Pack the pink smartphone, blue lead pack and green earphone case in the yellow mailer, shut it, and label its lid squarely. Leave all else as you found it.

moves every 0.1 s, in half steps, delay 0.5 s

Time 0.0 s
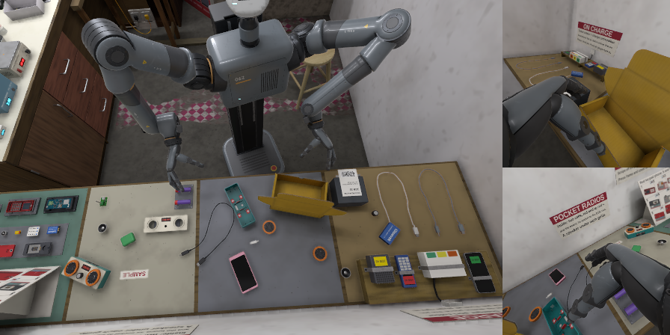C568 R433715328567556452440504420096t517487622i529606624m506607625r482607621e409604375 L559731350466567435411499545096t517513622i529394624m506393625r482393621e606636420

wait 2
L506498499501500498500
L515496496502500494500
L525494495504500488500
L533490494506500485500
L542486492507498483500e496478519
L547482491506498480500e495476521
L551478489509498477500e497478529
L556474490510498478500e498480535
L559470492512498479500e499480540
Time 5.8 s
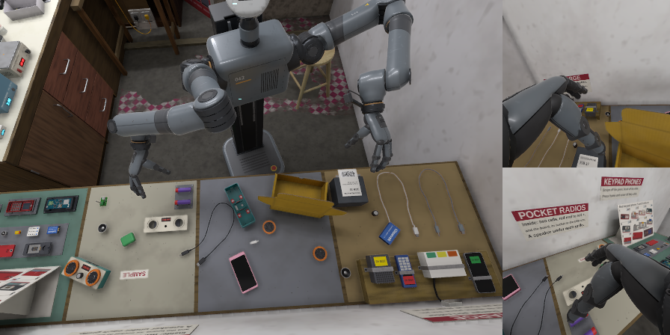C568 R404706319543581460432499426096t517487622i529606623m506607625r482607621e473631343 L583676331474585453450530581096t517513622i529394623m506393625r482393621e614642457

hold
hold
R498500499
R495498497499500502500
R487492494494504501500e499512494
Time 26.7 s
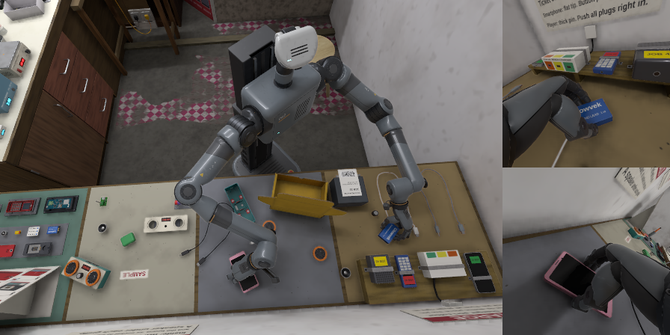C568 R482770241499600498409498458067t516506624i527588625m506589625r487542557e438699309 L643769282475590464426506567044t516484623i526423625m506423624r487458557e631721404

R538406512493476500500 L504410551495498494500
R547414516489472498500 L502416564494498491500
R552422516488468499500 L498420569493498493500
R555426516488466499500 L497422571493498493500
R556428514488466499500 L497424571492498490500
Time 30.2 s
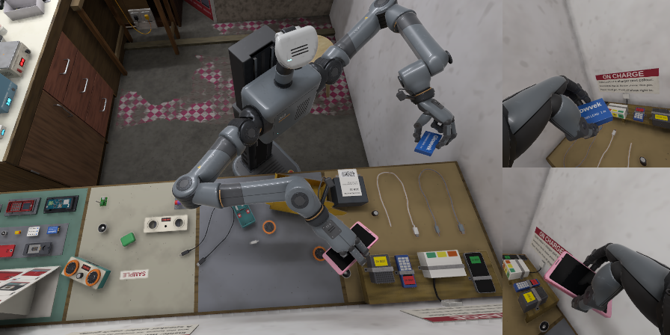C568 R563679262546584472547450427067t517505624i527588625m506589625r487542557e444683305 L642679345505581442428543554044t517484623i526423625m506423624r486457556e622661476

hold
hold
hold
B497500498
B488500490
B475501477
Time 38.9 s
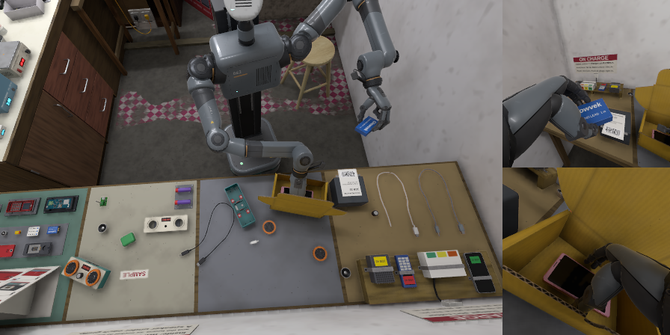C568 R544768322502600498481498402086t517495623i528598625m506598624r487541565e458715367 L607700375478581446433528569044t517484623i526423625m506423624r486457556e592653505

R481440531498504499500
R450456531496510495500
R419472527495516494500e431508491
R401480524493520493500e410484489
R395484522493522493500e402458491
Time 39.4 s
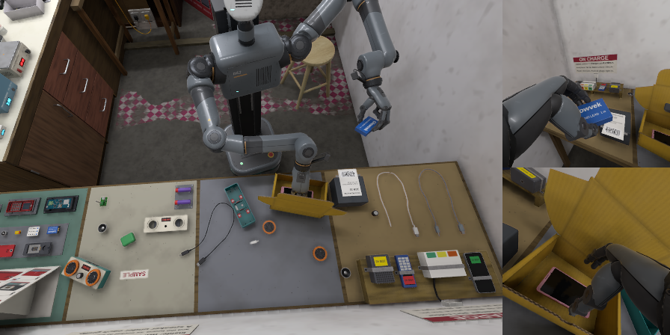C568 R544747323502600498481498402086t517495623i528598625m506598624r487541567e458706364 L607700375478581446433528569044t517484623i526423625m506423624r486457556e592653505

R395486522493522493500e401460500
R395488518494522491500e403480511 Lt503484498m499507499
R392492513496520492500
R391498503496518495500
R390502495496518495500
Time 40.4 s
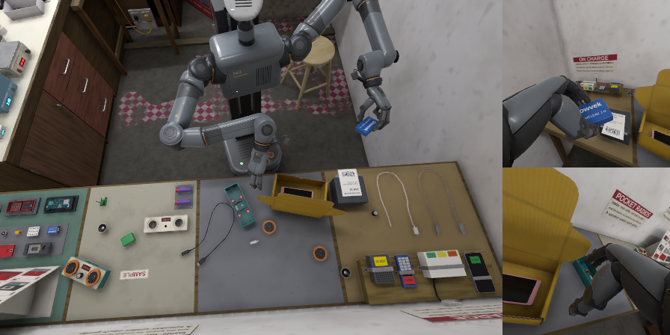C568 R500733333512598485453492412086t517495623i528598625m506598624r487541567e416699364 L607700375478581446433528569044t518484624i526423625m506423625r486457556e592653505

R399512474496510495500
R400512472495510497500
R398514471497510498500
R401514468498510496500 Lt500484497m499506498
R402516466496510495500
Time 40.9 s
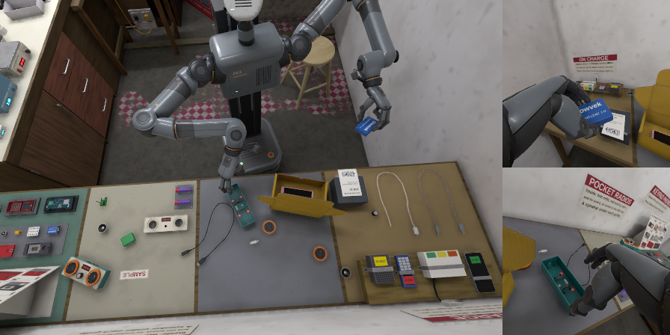C568 R471734328515597479441491420086t517495623i528598625m506598624r487541567e391694379 L607700375478581446433528569044t518484624i526423625m506423625r486457556e592653505

R402516466495510497500
R400516465497510498500
R402516466497510498500
R401518464497508498500
R401518464496508495500
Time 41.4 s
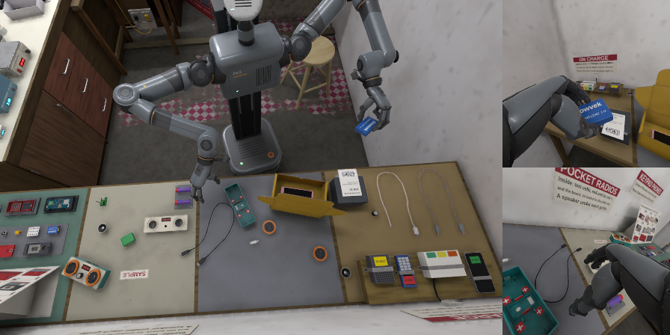C568 R444738319517595474433492426086t517495623i528598625m506598624r487541567e376681398 L607700375478581446433528569044t518484624i526423625m506423625r486457556e592653505

R403518465496508495500
R401518464497510498500
R404518463497510498500
R404520463497508498500
R401518464497508498500
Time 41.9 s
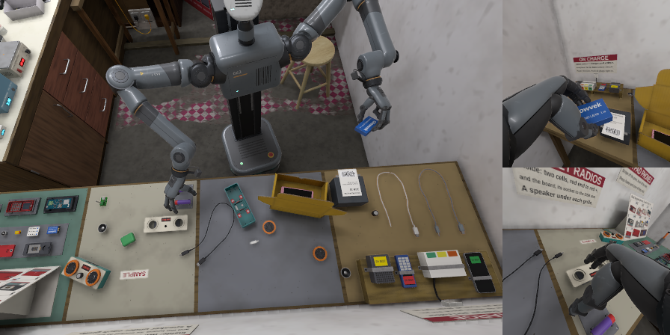C568 R417742309517594470427491432086t517495623i528598625m506598624r487541567e374671408 L607700375478581446433528569044t517484623i526423625m506423624r486457556e592653505

R401518464495508497500
R404518463495508497500
R404518463497510498500
R404518463497510498500e503534475
R406518464497508498500
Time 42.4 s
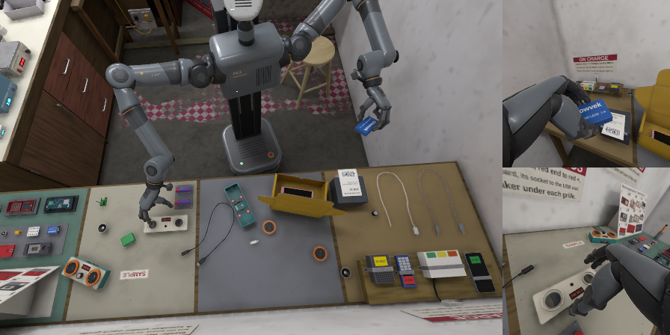C568 R391747298518592466422493438086t517495623i528598625m506598624r487541567e373671409 L607700375478581446433528569044t517484623i526423625m506423624r486457556e592653505

R413514464497508498500 Lt503484498m499507499
R430512474497506498500
R455508481498504499500
R475504490
R493500495499502502500
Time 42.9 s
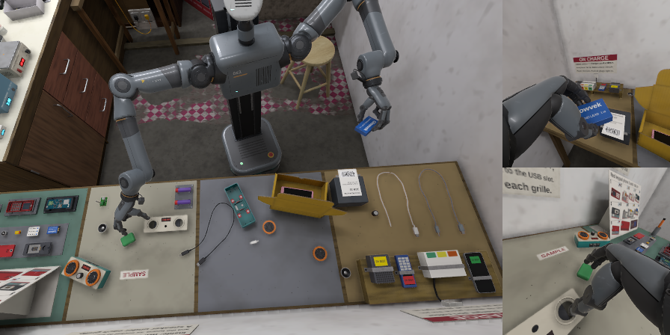C568 R364752288518591462417494445086t517495623i528598625m506598624r487541567e373679405 L607700375478581446433528569044t517484623i526423625m506423624r486457556e592653505

hold
hold
hold
R501510498t500502500i500498500m500499500 Lt500484497i500510498m499506498
R503520495t500506501m500497500r500500499
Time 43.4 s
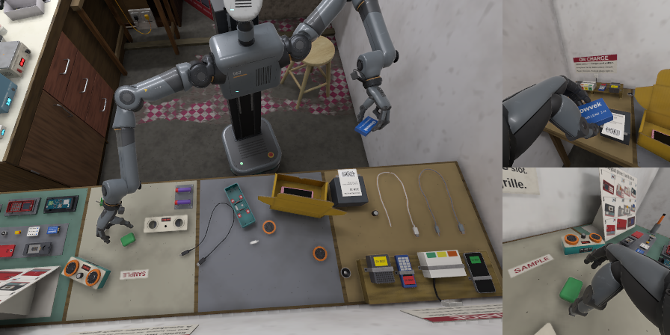C568 R348755281519590460415495448086t517495623i528598625m506598624r487541567e375687399 L607700375478581446433528569044t518484624i526423625m506423625r486457556e592653505

R507534493t500503500r500499500
R508540488t500503500
R508540488t500508501i500496501m500496501r500500498
R506534487t500501500i500499500m500499500r500501500
R506532487t500499500i500499500
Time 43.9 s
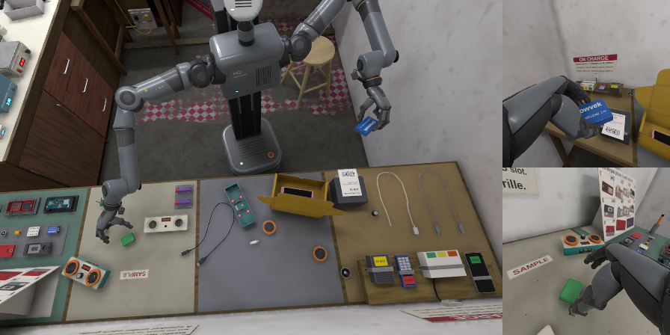C568 R348756281518590459414494449085t517496623i528597625m506598624r487541567e375688399 L607700375478581446433528569044t518484624i526423625m506423625r486457556e592653505

R506530487r500500501
R505526489
R505518493 Lt503483498i500508499m499506499
R505518496
hold
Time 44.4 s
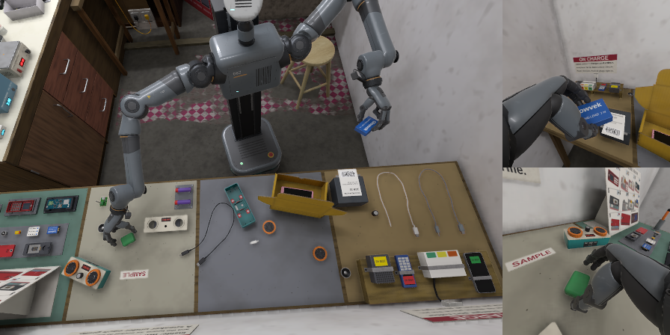C568 R350766278518590460414494449073t517503624i528594625m506593625r487540565e377695395 L607700375478581446433528569044t516485623i526424625m506423624r486457556e592653505

Rm500500501
R503518495 L498500496
Rt499499500
R505516496t500502500i500499500m500497501
R505510496t500508500i499493500m500491500
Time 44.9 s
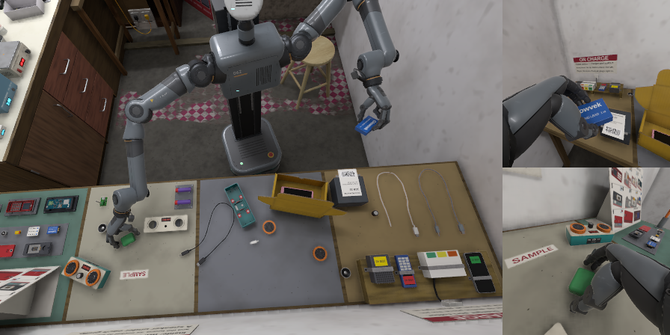C568 R351769276518590459414494449078t517500624i528594625m506594624r487540566e379699392 L607700376478581446433528569044t517484624i526423625m506423624r486457556e592653505

R505504496t500511500i499490500m500488500
Rt500511500i499490500m500488500
R500504500t500511500i499490500m500488500 L499500497
Rt500510500i499490500m500488500
Rt500499500i500498500m500493500
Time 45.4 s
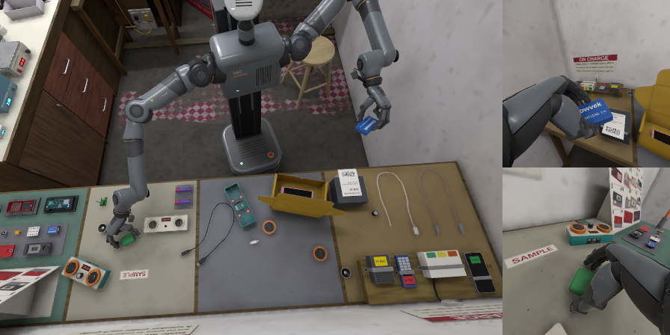C568 R351769276517590459414493449077t517500624i528594625m506594625r487540566e379700392 L607700376478581446433528569044t518484624i526423625m506423624r486457556e592653505

Rt500504500m500500499
Rt501512499i500497499m500499499r500500497
Rt501517498i500495499m500497499
Ri500494499m500495499r500500497 Lt501484498i500509499m499506499
Rt501516498i499490499m500491499r500500497
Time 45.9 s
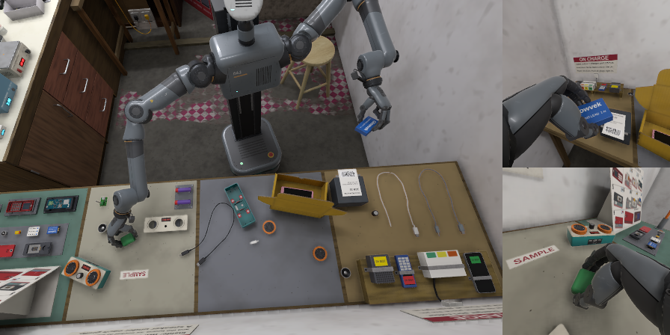C568 R351769275517590459414493449053t517511624i527581625m506581625r487540566e379699392 L607700376478581446433528569044t518484624i526423625m506423624r486457556e592653505

Rr500500497
R499500502 L498498499
R499492502r500500497 L491494496498500499500
R499478502 L482488490499502497500
R499458502 L468476483499506494500
R499442504r500501498e490458510 L454468475496510492500
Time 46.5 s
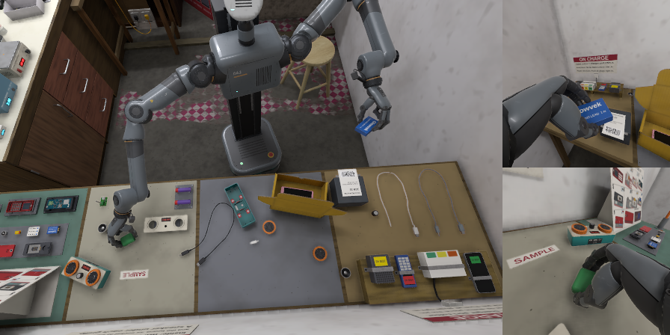C568 R351769275517590459414493449052t517513624i527582625m506581624r487540562e379699392 L607700376478581446433528569045t517484624i526423625m506423625r486457556e592653505

R503422509500498500500 L441460469495512489500
R511412515499494502500 L434454465495512489500
R537414521498488503500m500492499r500501499 L428450463495512489500
R565424523494482505500 L428452463495512489500
R583434523493478507500 L436458466495512489500e531510458
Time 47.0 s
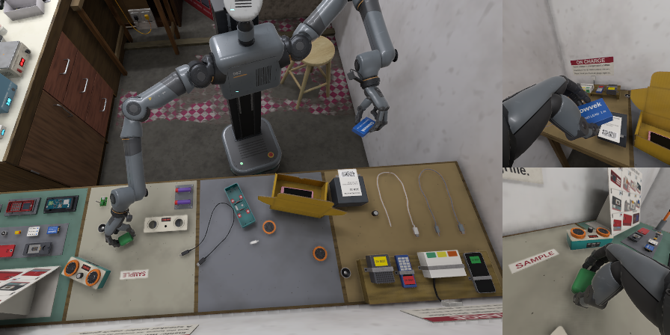C568 R351763276518590459414494449052t517513624i527581625m506581624r487540559e378696393 L601696372479582446436530571045t517484624i526423625m506423625r486457556e592651503

R592444525494476508500 L447464471495512489500e534520458
R593448523494476508500 L461472478496508492500e531524466
R593450523493474507500 L476482486e523522474
R593450523493474507500 L489490495498502499500e511512488
R593448523492474509500
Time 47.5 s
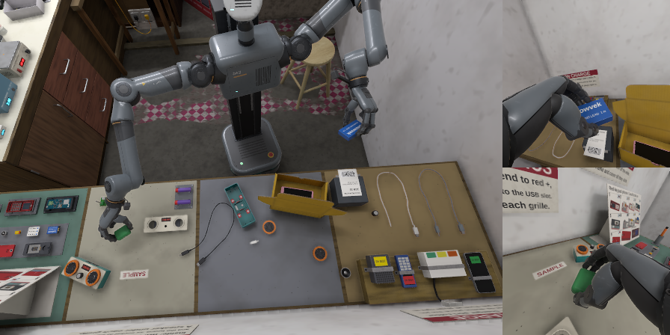C568 R361742281518589458420489441052t517513624i527581625m506581625r487542557e374681402 L583684362481582445448539576045t517484624i526423625m506423625r486457556e596650495

R592446525492474509500
R591448524493476507500
R592448522494474508500
R592448522494474508500
R593448523493476507500
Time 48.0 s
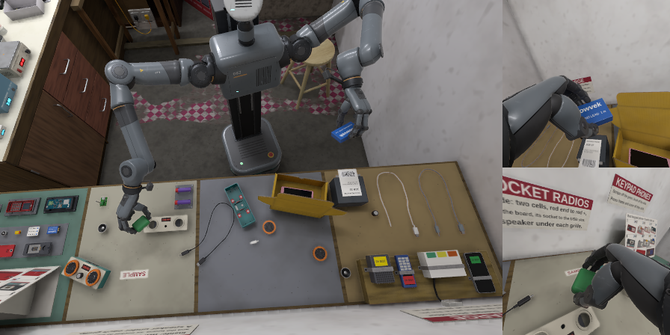C568 R386727287521588457437478426052t517513624i527581625m506581625r487542557e373668411 L576679357482582445454543578045t517484624i526423625m506423625r486457556e603655487

R591448524492476509500
R589448522492474509500
R589448522493474507500
R591448524494476508500
R591448524493476510500
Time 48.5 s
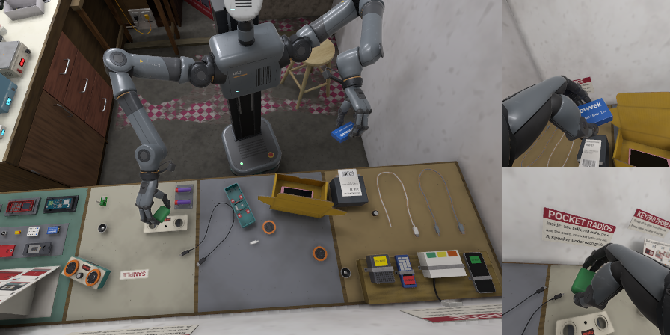C568 R411713294524587456458468415052t517513624i527581625m506581625r487542557e375661417 L576679357482581445454543578045t517484624i526423625m506423625r486457556e603655487

R592448522492476509500
R592448522493476507500
R592448522493474507500
R589448522492474509500
R585450522492478509500
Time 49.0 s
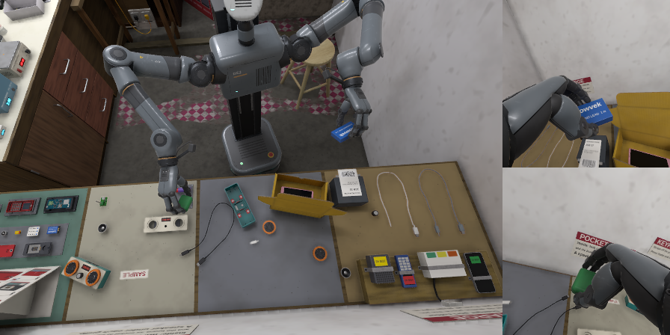C568 R436699300527585456481460411052t517513624i527581625m506581625r487542557e375660418 L576679357482581445454543578045t517484624i526423625m506423625r486457556e603655487

R574456519493480507500e510538444
R554468513497484505500e512520457
R533480508498490503500e509512472
R517490504e505506486
Re501504496
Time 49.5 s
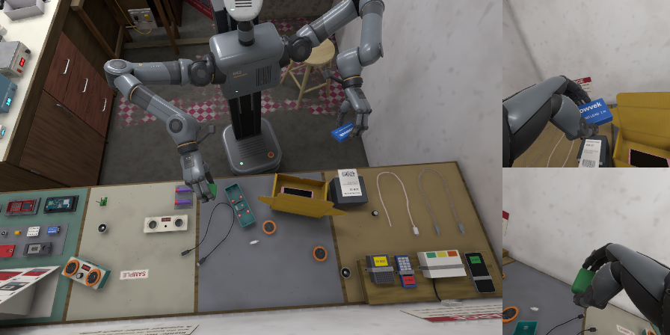C568 R461685307530584456505452412052t517513624i527581625m506581625r487542557e375666409 L576679357482581445454543578045t517484624i526423625m506423625r486457556e603655487

L500498500
hold
hold
B501500497
B503500490
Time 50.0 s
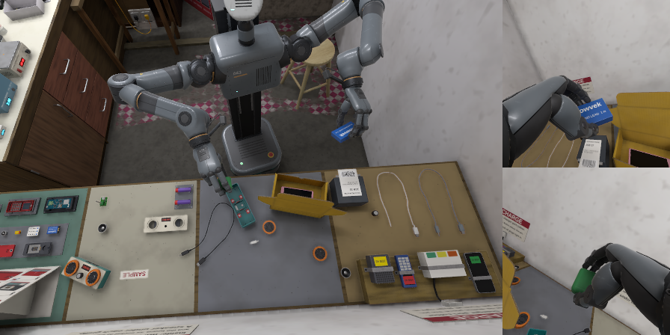C568 R472679310531584457516450415052t517513624i527581625m506581625r487542557e377672399 L576679357482581445454543578045t517484624i526423625m506423625r486457556e603655487

B505500481
R498500499 B506500472
R496500499 L497500498 B508500465
B510500459
L498500499 B512499452
B513499445
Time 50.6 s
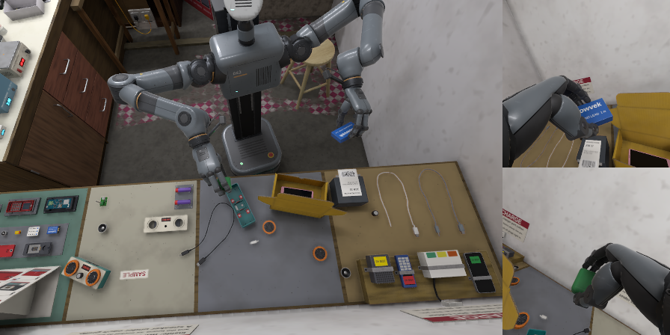C568 R471679309531584456515450415052t517513624i527581625m506581625r487542557e377673399 L575679357482581445455543578045t517484624i526423625m506423625r486457556e604655486

B515499439
R496500499 B517499434
L497498501 B518499428
L497498501 B519498422
B520498418
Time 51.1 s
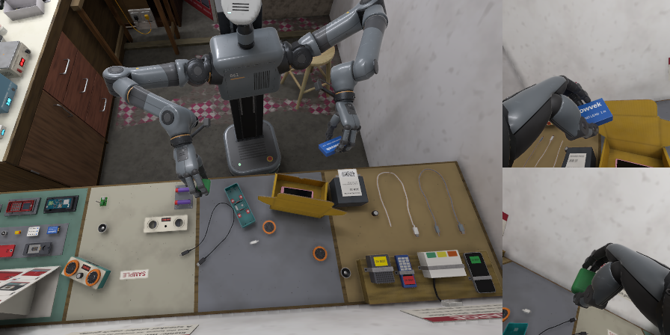C568 R452679308526584453505450413052t517513624i527581625m506581625r487542557e370672409 L562679342475581447465543583045t517484624i526423625m506423625r486457556e606656466

R499500502 L497500501 B521498416
R499500502500502500500 B521498414
B522497411
B523497410
B523497411
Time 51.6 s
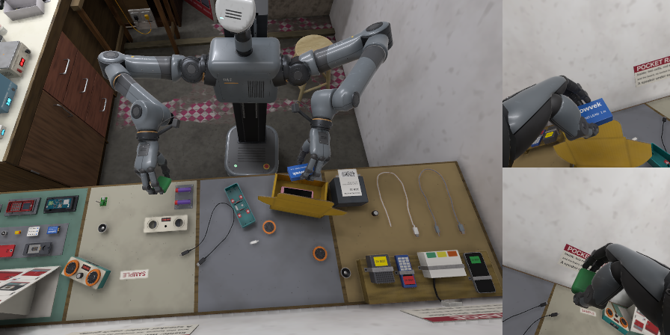C568 R417679311514584448484450415052t517513624i527581625m506581625r487542557e361672429 L532679319464581455485543589045t517484624i526423625m506423625r486457556e604656429

B522497412
Lt501484497i500509498m499507498 B522497413
Li500509498m499507498 B522497415
Li500509498m499507498 B522497418
Li500509499m499507498 B521497421
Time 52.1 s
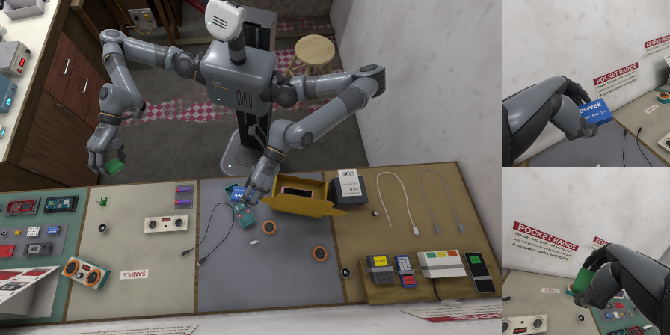C568 R373679329497584446458450424052t517513624i527581625m506581625r487542557e356672458 L485679300452581468513543589045t517484624i526423625m506423625r486457556e588656383

B520497424
B519497428
L502498501 B518498434
B517498439
B516498443
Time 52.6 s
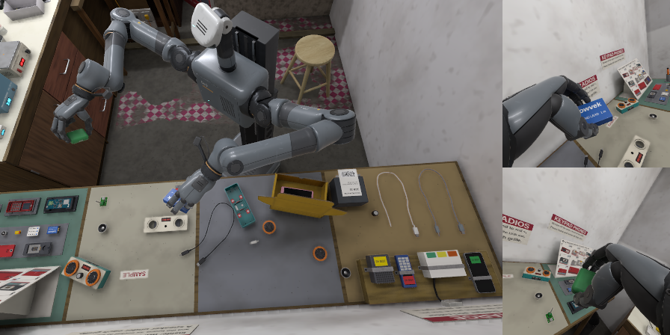C568 R336679360480584450436450441052t517513624i527581625m506581625r487542557e361672487 L432679297444581485541543581044t517484624i526423624m506423624r486457556e557656343

R501500498 B514498446
B512498453
B511498459
L504498501 B510498465
R502498497 B507498472
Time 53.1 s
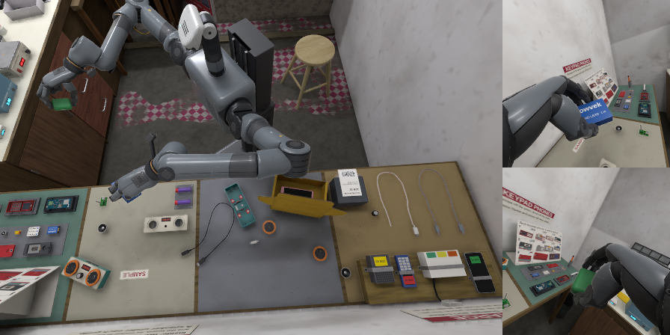C568 R313679394468584457423450460052t517513624i527581625m506581625r487542557e372672510 L390679308442581501561543567044t517484624i526423625m506423624r486457556e522656319

R502498497 B505498478
R503498499500498500500t502516498m500492498r500501499 L504500498 B504498485
R503498499 B502498491
B498499497
B491499499
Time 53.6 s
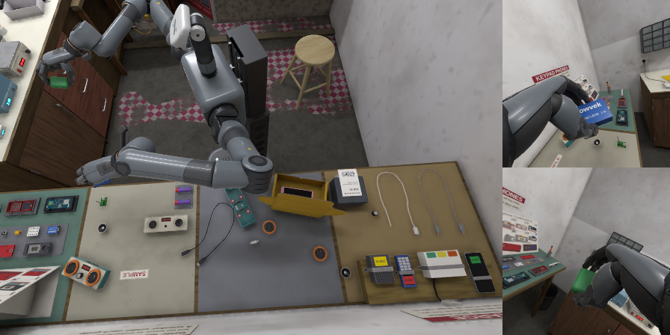C568 R304679418461584464417450475052t517513624i527581625m506581625r487542557e382672523 L364679320443581511572543555044t517484624i526423625m506423624r486457556e496656308

B482499498
B473499495
B464499490
B457500488
B449500489
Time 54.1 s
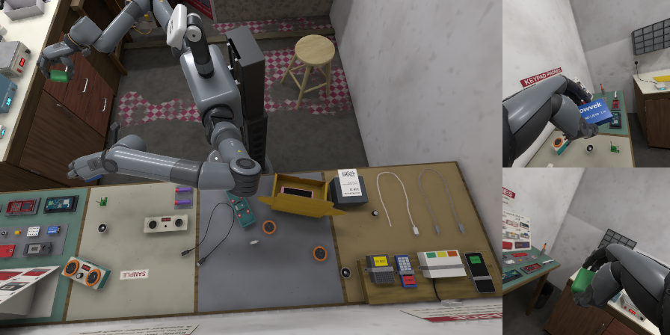C568 R302679425459584465416450478052t517513624i527581625m506581624r486543556e385672526 L358679324444582513574543552044t517484624i526423625m506423624r486457556e490656307

B444501490
Li500509499m499506499 B439501492
B434501493
B432502494
B431502495
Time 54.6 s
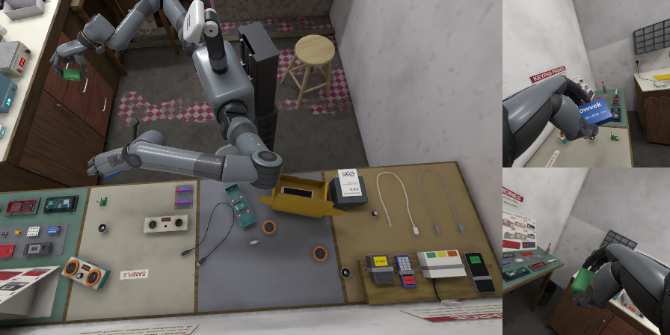C568 R317679428460584464416450476052t517513624i527581625m506580624r486543556e398672530 L375680328443581512573543553044t517484624i526423625m506423624r486457556e507656313

L502498501 B432502497
B433502499
B435502500
B440502501
R498500499 B445501503
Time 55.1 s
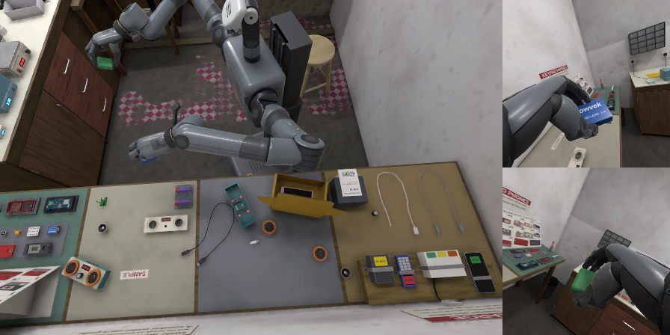C568 R349679442460584465416450477052t517513624i527581625m506580624r486543556e430672544 L406679342443581513573543553044t517484624i526423625m506423625r486457556e537656326

B451501504
B458501503
B466501502
B475501503
B484501503
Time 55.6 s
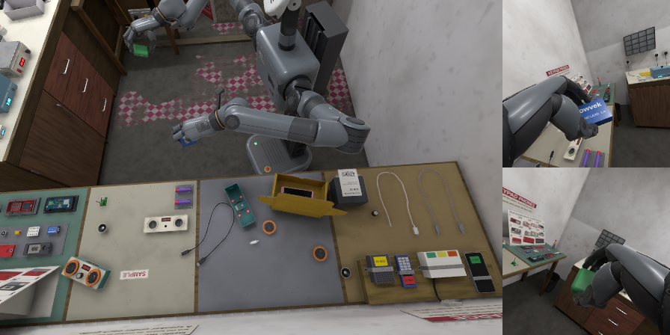C568 R382679457459584465416450477052t517513624i527581625m506580624r486543556e464672558 L438679357443581513574543552044t517484624i526423625m506423625r486457556e569655340

Lt502484498i500509499m499507499 B493501503
Li500509499m499507499 B498501505
Li500509498m499507498 B498501512
Li500509498m499507498 B495501521
R506496499 L506498499i500509498m499507498 B492501532
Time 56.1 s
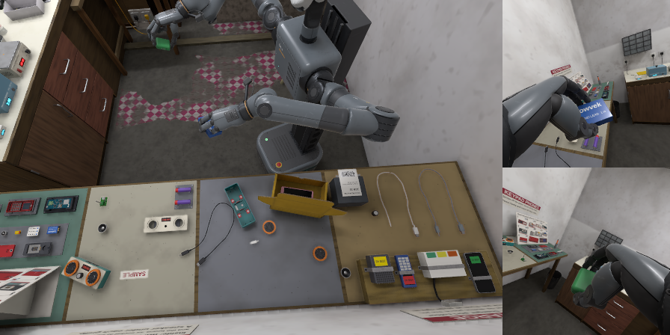C568 R402678464459584465416450477052t517513624i527581625m506580624r486543556e483673566 L459679364443581513574543552044t517484624i526423625m506423625r486457556e590655348

Lt502483497i500509499m499506498 B489501541
L506498499i500508499m499506498 B487501550
R501500498 B486500558
Li500509499m499506499 B484500566
R501500498 Li500509499m499507499 B483500571
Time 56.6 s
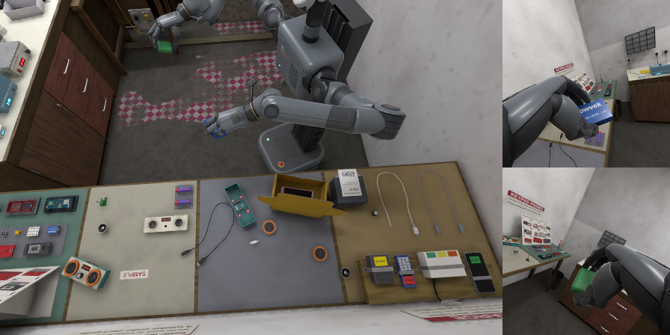C568 R404679459461584463417451474052t517513624i527581625m506580624r486543556e482673564 L464680361443582511572543555044t517484624i526424624m506423624r486457556e596655350

L504498501 B481500577
Rt500517498 B480499583
B479499587
L502498501 B479499589
R500500500 B478499589
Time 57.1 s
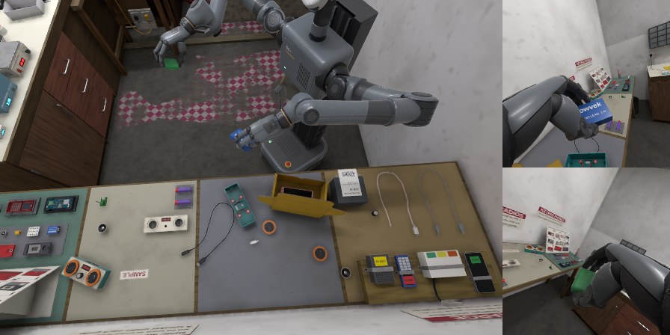C568 R414679433468584457423450460052t517513624i527581625m506580624r486543556e471673550 L491680348442582500561543567044t517484624i526423625m506423624r486457556e623655361

Li500510499m499507499 B479499589
Li500509499m499507499 B479498588
Li500509498m499507498 B479498586
Li500509499m499507498 B480498581
Li500509499m499507498 B482499574
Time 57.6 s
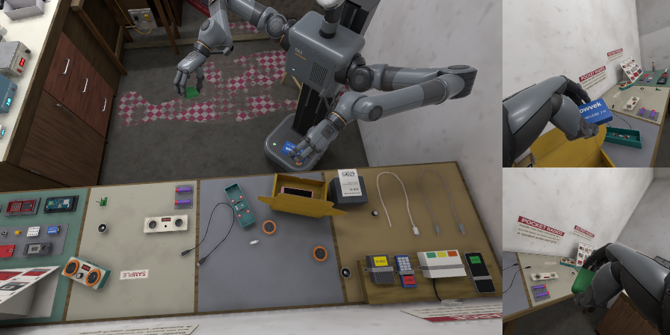C568 R439679398482584450438450440052t516513624i527581625m506581624r486543556e460673526 L537679338444581484539543581044t517484624i526423625m506423625r486457556e659655388

Li500509499m499507498 B483499568
R497500501 Li500509499m499507499 B484499560
Li500509498m499507498 B486499554
L499498502i500509499m499507499 B489499545
R497500501 L498500499i500509498m499507498 B491499535
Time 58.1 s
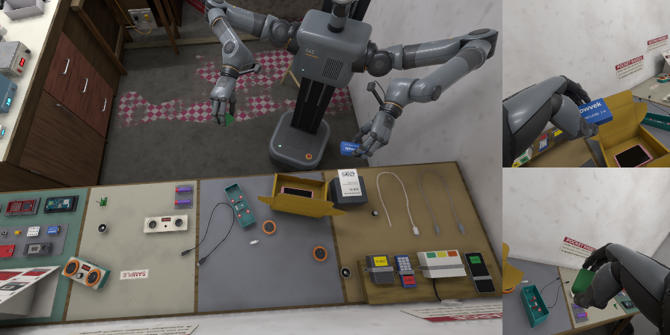C568 R474679369497584446459450424052t516513624i527581625m506581624r486543556e456673497 L586679341451581468513543589044t517484624i526423625m506423624r486457556e687655425

Rt502516498 L497500498i501509499m499507499 B494499525
Li501509499m499507498 B496499514
R494500501 L494500498i501509499m499507498 B498500505
R496500502 Li501509499m499507498
Li501509499m499507499
